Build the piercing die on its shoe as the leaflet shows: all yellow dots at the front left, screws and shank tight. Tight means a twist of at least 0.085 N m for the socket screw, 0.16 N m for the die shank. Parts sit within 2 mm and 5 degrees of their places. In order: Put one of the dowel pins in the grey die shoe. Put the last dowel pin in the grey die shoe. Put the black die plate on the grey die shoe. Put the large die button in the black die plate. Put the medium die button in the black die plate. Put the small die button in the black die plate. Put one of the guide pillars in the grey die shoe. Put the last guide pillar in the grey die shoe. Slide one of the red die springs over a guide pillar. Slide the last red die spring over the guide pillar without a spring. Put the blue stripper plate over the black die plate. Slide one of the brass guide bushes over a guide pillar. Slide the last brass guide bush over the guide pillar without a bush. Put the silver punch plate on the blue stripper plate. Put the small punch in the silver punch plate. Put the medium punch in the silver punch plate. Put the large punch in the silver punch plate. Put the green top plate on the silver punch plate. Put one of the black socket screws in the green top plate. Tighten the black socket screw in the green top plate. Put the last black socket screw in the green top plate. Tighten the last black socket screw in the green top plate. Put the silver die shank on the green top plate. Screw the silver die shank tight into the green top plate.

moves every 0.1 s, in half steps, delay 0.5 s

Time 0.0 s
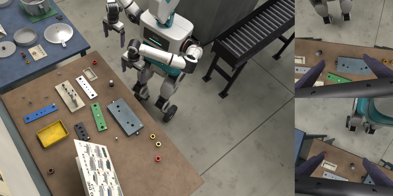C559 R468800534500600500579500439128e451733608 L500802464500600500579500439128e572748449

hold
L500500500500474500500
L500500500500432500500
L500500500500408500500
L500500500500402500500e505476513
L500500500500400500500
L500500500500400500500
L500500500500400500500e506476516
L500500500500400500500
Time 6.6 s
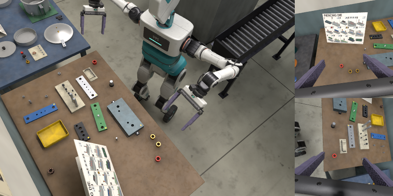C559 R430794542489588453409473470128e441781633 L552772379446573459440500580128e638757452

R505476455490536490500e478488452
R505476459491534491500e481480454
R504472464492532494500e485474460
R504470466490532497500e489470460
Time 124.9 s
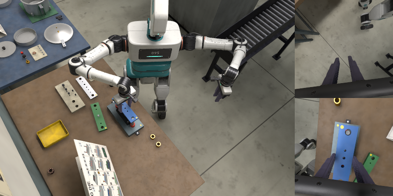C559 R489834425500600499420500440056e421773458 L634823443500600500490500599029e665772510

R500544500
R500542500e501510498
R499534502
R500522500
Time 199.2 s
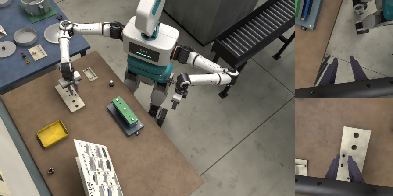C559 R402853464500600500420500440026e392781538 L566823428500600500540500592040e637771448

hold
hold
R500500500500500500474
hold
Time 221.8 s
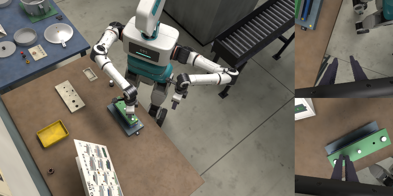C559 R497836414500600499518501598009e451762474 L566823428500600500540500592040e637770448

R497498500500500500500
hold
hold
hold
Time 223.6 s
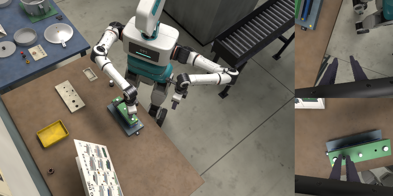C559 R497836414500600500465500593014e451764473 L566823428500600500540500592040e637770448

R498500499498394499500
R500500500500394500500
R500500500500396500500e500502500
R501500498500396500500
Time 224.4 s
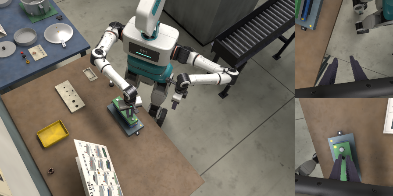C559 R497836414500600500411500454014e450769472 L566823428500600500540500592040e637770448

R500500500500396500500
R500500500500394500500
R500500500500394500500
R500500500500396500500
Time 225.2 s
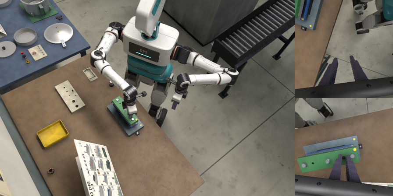C559 R497836414500600500538500408014e449772472 L566823428500600500540500592040e637770448

R500500500502396501500
R500500500502394501500
R502502501500402500487
R500502503500440500500
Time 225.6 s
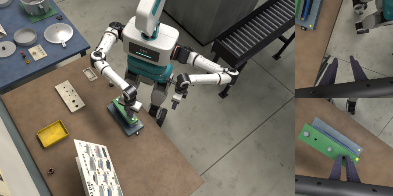C559 R497836414500600500596500472014e449774472 L566823428500600500540500592040e637770448

R499502502500478500500
hold
hold
hold
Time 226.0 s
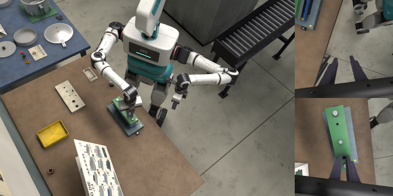C559 R497836414500600500589500546014e449775472 L566823428500600500540500592040e637770448

hold
R502502501500544500500
R502502501500588500500
R502502501500604500500
R500500500500606500500
R500500500500606500500
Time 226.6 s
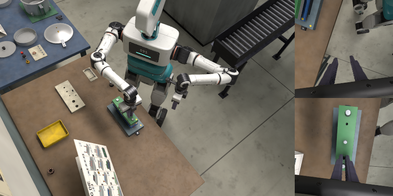C559 R497836414500600500584500555009e449775472 L566823428500600500540500592040e637770448

R502500501500604500500e500488503
R502500501500604500500
R502500501500606500500
R500500500500606500500
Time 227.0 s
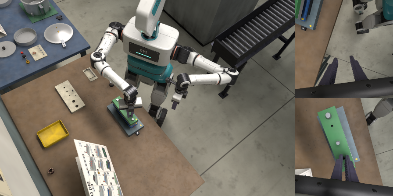C559 R497836414500600500600500506009e449775472 L566823428500600500540500592040e637770448

R500500500500604500500
R502500501500604500500
R502500501498606499500
R502500501498606499500
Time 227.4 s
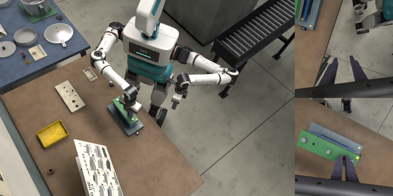C559 R497836414500600500567500426009e449772472 L566823428500600500540500592040e637770448

R500500500501604498500
R500500500501604498500
R502500501500606500500
R502500501500606500500
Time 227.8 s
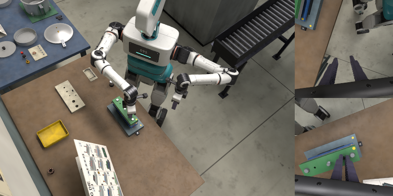C559 R497836414499600500494500400009e449771472 L566823428500600500540500592040e637770448

R500500500500606500500
R500500500500606500500
R502500501500604500500
R502500501500604500500e502484504
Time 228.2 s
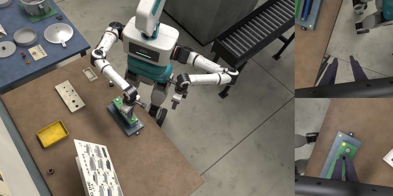C559 R497836414500600500425500434009e450770472 L566823428500600500540500592040e637770448

R502500501500606500500
R502500501500606500500
R500500500500604500500
R500500500500604500500
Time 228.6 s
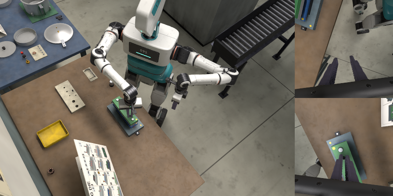C559 R497836414500600500400500508009e450768473 L566823428500600500540500592040e637770448

R502500501500606500500
R502500501500606500500
R502500501500604500500
R500500500500604500500
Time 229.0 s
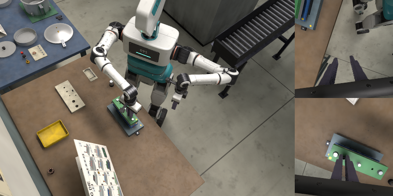C559 R497836414500600500428500570009e450766473 L566823428500600500540500592040e637770448

R500500500500598500514
R500498500500562500505
R502498501500522500500
hold
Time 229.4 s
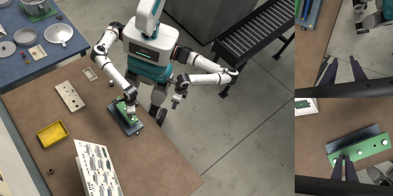C559 R497836414500600500499500600009e451763474 L566823428500600500540500592040e637770448

R500498500
hold
hold
hold
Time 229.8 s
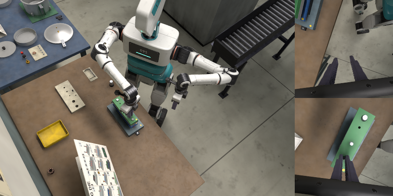C559 R497836414500600500561500579013e452761474 L566823428500600500540500592040e637770448

hold
R498500499
R497500498500492500500
R498500499500456500500
R500500500500418500500
R500500500500398500500
R500500500500396500500
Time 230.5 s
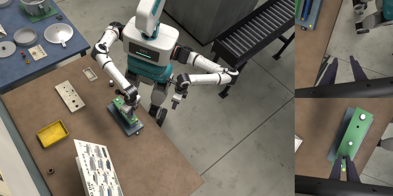C559 R497836414500600500561500579014e452761474 L566823428500600500540500592040e637770448

R498500499500396500500
R500500500500394500500
R500500500500394500500
R500500500500394500500
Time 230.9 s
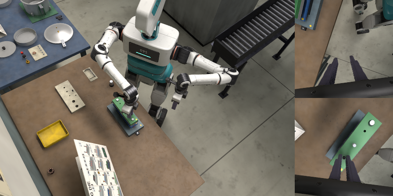C559 R497836414500600500524500597014e451763474 L566823428500600500540500592040e637770448

R498500499500396500500
R498500499500396500500
R500502500500394500500
R500500500500394500500
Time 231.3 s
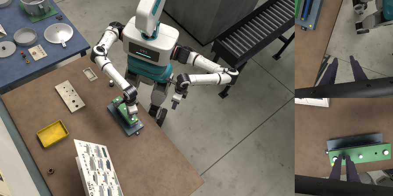C559 R497835414500600500456500590014e451765473 L566823428500600500540500592040e637770448

R500500500500396500500
R500500500500396500500
R500500500500394500500
R500500500500394500500
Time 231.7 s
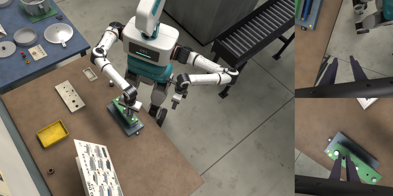C559 R497836414500600500403500522014e450768473 L566823428500600500540500592040e637770448

R500500500500396500500
R500500500500396500500
R500500500500394500500
R502500501500394500500
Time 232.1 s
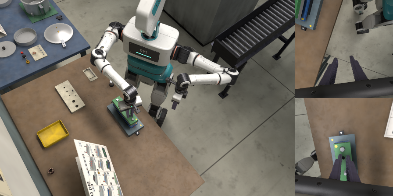C559 R497836414500600500416500446014e450770472 L566823428500600500540500592040e637770448

R502502501500394500500
R500500500500396500500
R500500500500396500500
R500500500500394500500
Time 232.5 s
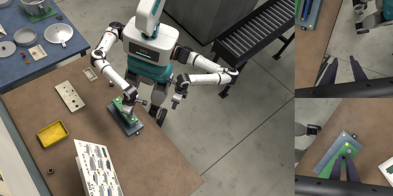C559 R497835414500600500479500402014e449772472 L566823428500600500540500592040e637770448

R500500500502394501500
R500500500502396501500
R500500500500396500500
R500500500500394500500
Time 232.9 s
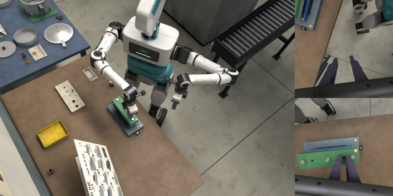C559 R497835414500600499555499416014e449773472 L566823428500600500540500592040e637770448

R500500500500394500500
R500500500500402500486
R500502500499438502500
hold
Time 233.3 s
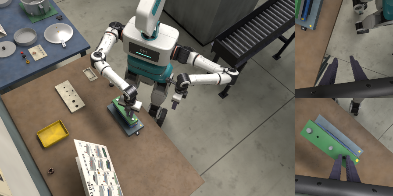C559 R497836414500600500598500481014e449775472 L566823428500600500540500592040e637770448

R500502500500498500500
hold
hold
hold
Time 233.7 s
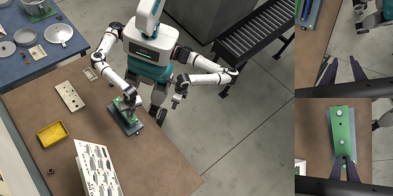C559 R497836414500600500586500551014e449775472 L566823428500600500540500592040e637770448

hold
R500500500500544500500
R500500500500588500500e498492503
R500500500500604500500
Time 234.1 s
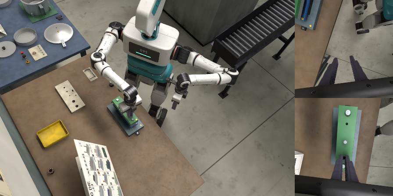C559 R497836414500600500584500555008e449776472 L566823428500600500540500592040e637770448

R500500500500604500500
R500500500500604500500
R500500500500604500500
R500500500500606500500
R500500500500606500500
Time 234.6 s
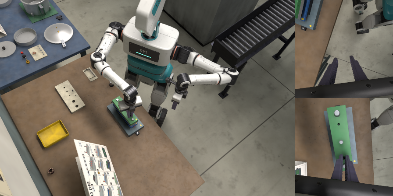C559 R497836414500600500599500515008e449774472 L566823428500600500540500592040e637770448

R500500500500604500500
R500500500500604500500
R500500500500606500500
R500500500500606500500e500486503
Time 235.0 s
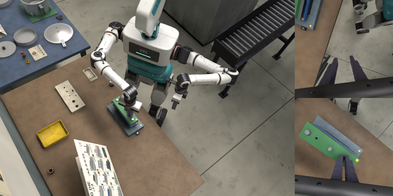C559 R497836414500600500581500441008e449773472 L566823428500600500540500592040e637770448

R500500500500604500500
R500500500500604500500
R500500500500606500500
R500500500500606500500
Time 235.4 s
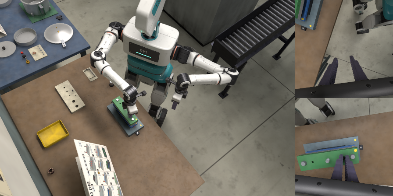C559 R497836414500600500514500401008e449772472 L566823428500600500540500592040e637770448

R500500500500604500500
R500500500500604500500
R500500500500606500500
R498500499500606500500
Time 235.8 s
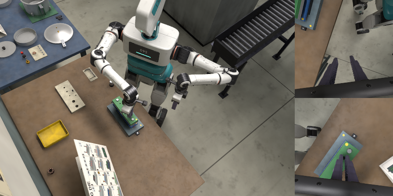C559 R497836414500600500440500420008e449770472 L566823428500600500540500592040e637770448

R498500499500606500500
R500500500500606500500
R500500500500604500500
R500500500500604500500
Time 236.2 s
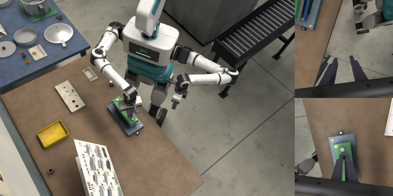C559 R497836414500600500403500477008e450769473 L566823428500600500540500592040e637770448

R500500500500606500500
R500500500500606500500
R500500500502606501500
R500500500500606500500e507482505
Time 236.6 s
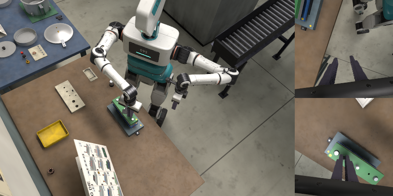C559 R497836414500600500421500562008e450766473 L566823428500600500540500592040e637770448

R500500500500606500500
R498500499500598500500
R500500500500560500500
R500500500500522500500
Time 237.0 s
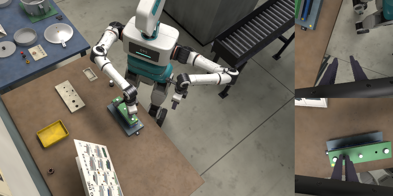C559 R497836414500600500488500599009e451764473 L566823428500600500540500592040e637770448

hold
R500498500500502500500
hold
R500498500500500500514
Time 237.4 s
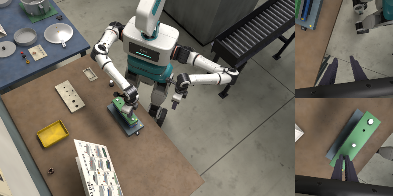C559 R497836414500600500557500582008e452761474 L566823428500600500540500592040e637770448

R500498500500500500506
hold
hold
hold
hold
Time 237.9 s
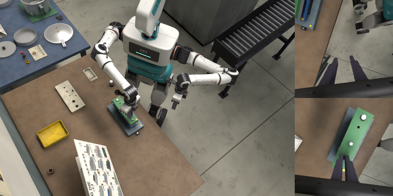C559 R497836414500600500561500580008e452761474 L566823428500600500540500592040e637770448

hold
hold
R496480502500494500512
R488460506500484500500
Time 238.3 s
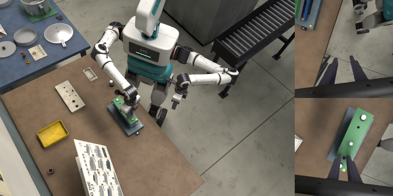C559 R497836414500600500561500579014e452761474 L566823428500600500540500592040e637770448

R466452520500474500500
R441460534500466500500
R425476542500462500500
R420492546500462500500
R419504548500462500500
